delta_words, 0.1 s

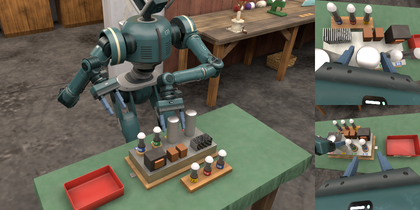R -155 636 940, 52 70 -49, -69 0 -73, 55. L 78 736 948, 17 77 -62, -96 0 -27, 75. Base. Camera 879, 1 55 84, 100 -1 0

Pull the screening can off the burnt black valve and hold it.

R right 0 L down 1 tipaway 0 B500500500
